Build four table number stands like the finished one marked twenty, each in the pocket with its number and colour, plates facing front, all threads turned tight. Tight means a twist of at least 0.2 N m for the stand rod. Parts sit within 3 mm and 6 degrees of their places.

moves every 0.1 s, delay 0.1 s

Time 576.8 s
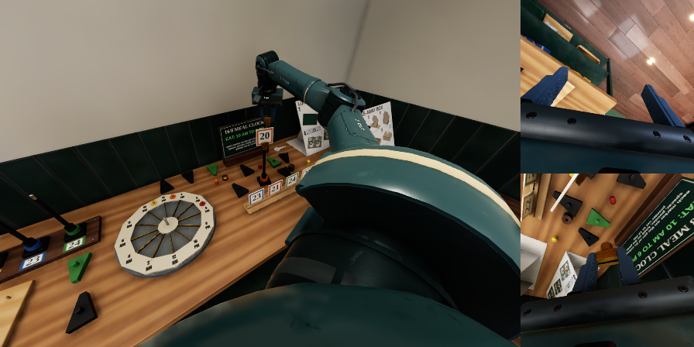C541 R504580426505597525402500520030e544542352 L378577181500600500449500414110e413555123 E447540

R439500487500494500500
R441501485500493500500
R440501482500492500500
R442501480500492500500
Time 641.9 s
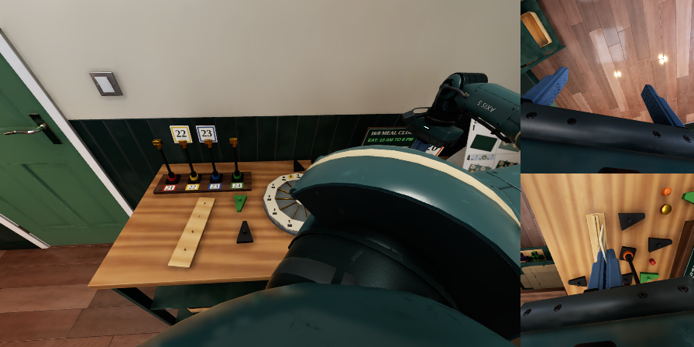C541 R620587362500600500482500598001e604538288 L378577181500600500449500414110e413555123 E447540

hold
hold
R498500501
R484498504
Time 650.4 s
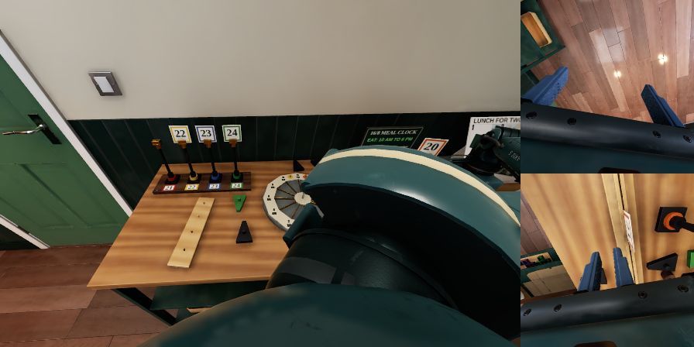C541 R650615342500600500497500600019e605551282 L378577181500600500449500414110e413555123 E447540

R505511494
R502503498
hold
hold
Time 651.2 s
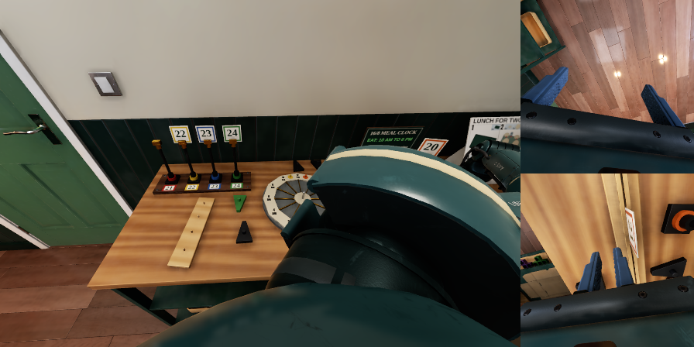C541 R651622345500600500497500600019e604555286 L378577181500600500449500414110e413555123 E447540

R491511526
R495517514
R499519504
R500517501
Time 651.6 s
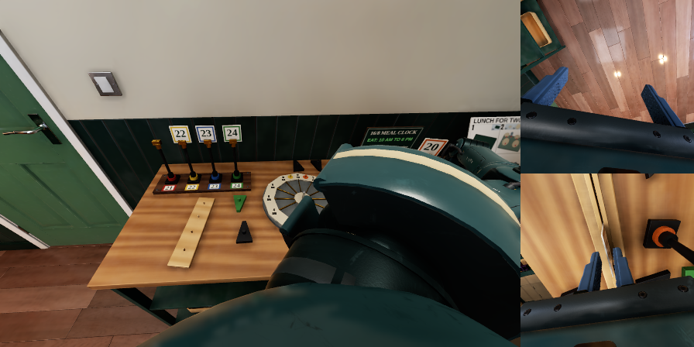C541 R647628355500600500496500600019e602557297 L378577181500600500449500414110e413555123 E447540

R500510500
hold
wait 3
R500500500500500500481
hold
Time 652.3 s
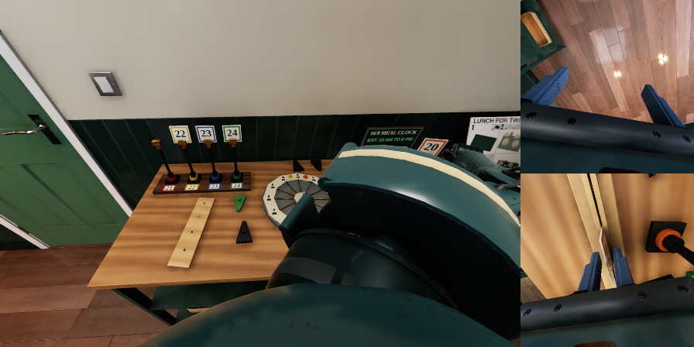C541 R648631355500600500496500600019e601560298 L378577181500600500449500414110e413555123 E447540

hold
hold
hold
hold
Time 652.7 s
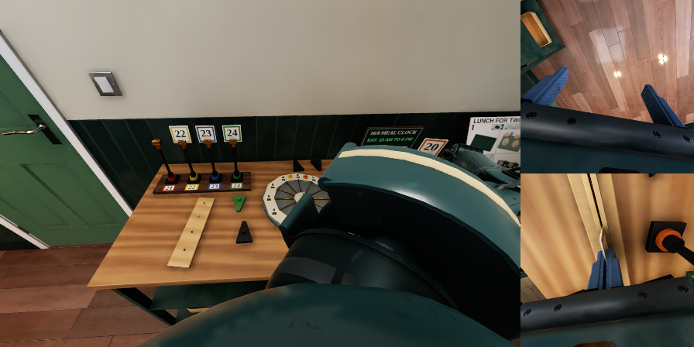C541 R648631355500600500496500600001e601560298 L378577181500600500449500414110e413555123 E447540

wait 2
R500487500
R500472500
R500456500
R500444500e506474492
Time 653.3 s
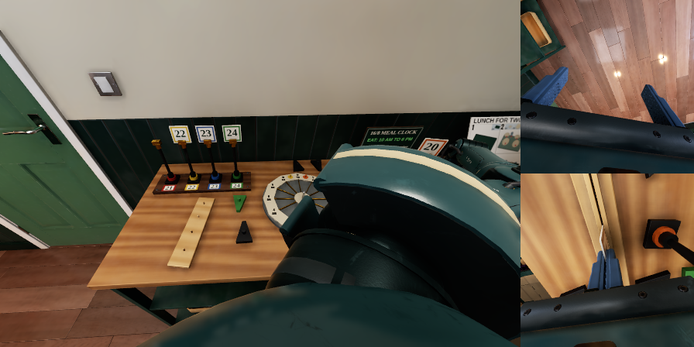C541 R648625355500600500496500600001e602556297 L378577181500600500449500414110e413555123 E447540

R500437500e504471493
R498439500e503473495
R483447503e502476491
R466459507500501501500
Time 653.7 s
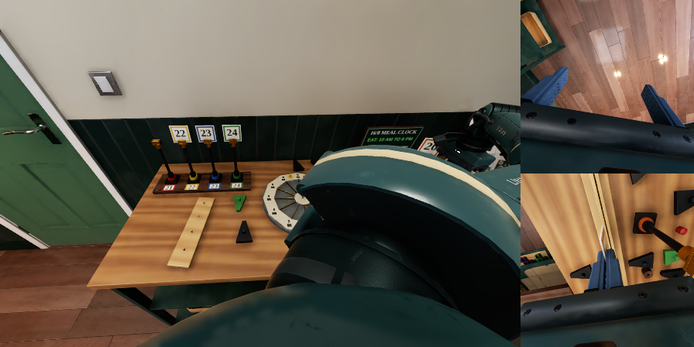C541 R647599355500600500496500600001e604544293 L378576181500600500449500414110e413555123 E447540

R452475511
R443486513500502500500
R439491514
R437492514499502501500e499498503
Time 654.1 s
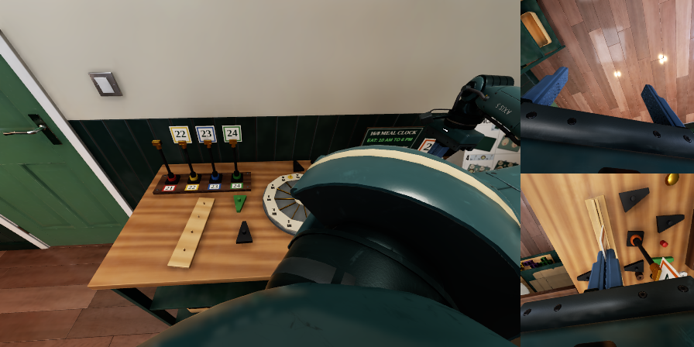C541 R628587359500600500498500600001e605538288 L378577181500600500449500414110e413555123 E447540

R437492514500502501500e498499510
R438492514500502501500e497498514
R438492514500502501500e496498519
R438492514500502501500e494497524
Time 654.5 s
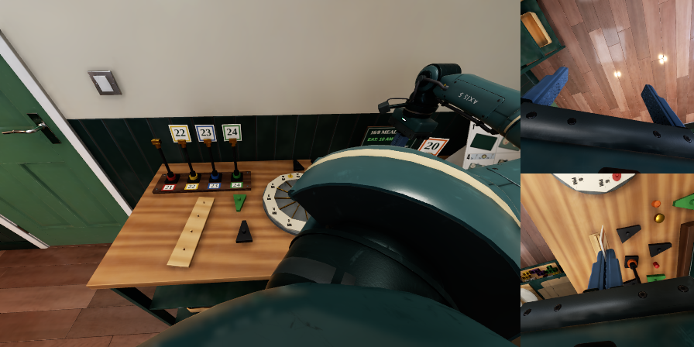C541 R601583366500600500501500600001e604536291 L378576181500600500449500414110e413554123 E447540

R438492514500502500500e492500528
R439492514500502500500
R439492514500502501500
R439492513500502501500
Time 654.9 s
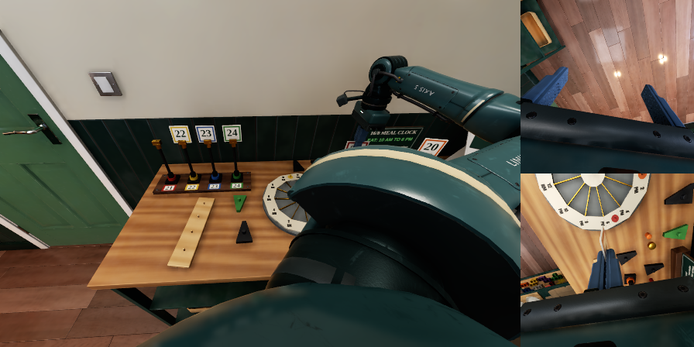C541 R574580372501600500504500600001e601536303 L378577181500600500449500414110e413555123 E447540

R438491513500502501500e479504540
R438491513500502500500e474507543
R439492514500502500500e470509543
R439492514500502501500
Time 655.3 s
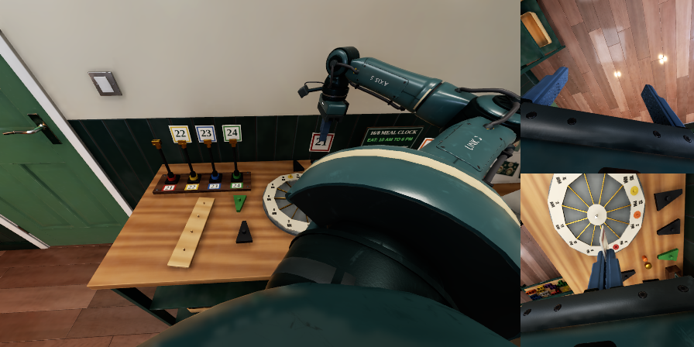C541 R547576378500600500507500600001e592537320 L378577181500600500449500414110e413555123 E447540

R439492514500502501500
R438492513500502500500
R439492513500502500500
R439492514
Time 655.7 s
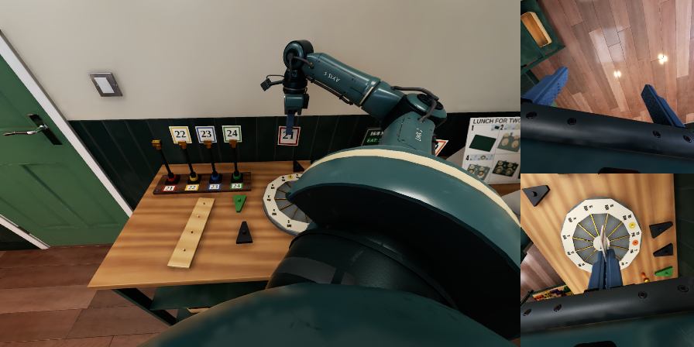C541 R520573385500600500510500600001e574541339 L378577181500600500449500414110e413555123 E447540

R440492513500501500500
R443493512500502500500
R455494509e457495512 Le500500499
R469496506e474491505
